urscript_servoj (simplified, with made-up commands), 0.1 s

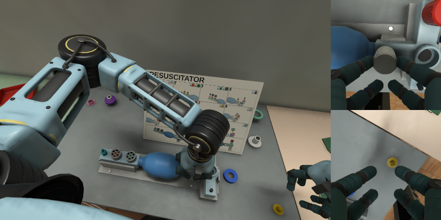R joints 107 73 -113 132 -91 82 15, 358 -251 132, 0 0 -100, -72 -69 0, 23, tips 19 -20 131, 19 20 131, -19 20 131, -19 -20 131. L joints 91 25 -102 125 -96 80 27, 306 26 97, 0 1 -100, 27 -96 0, 25, tips 18 20 131, 19 -22 131, -19 -11 129, -19 11 129. Torso joints 668. Base. Camera 122 30 583, 58 27 -77, 42 -91 0
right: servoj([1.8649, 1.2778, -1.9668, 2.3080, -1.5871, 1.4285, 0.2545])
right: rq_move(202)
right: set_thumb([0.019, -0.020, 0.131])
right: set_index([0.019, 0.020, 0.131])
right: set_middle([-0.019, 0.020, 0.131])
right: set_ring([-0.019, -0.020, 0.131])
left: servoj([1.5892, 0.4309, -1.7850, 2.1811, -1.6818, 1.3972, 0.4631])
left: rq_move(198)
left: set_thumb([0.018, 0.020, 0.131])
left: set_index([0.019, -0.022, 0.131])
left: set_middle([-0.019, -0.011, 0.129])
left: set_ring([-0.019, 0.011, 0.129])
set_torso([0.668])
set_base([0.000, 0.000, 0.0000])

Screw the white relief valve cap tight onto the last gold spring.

right: servoj([1.8579, 1.2753, -1.9721, 2.3054, -1.5958, 1.4205, 0.2553])
left: servoj([1.6174, 0.4702, -1.8263, 2.2081, -1.6851, 1.3606, -0.1608])
left: rq_move(232)
left: set_thumb([0.018, 0.014, 0.130])
left: set_index([0.019, -0.012, 0.129])
set_torso([0.671])
set_base([0.000, 0.000, 0.0001])
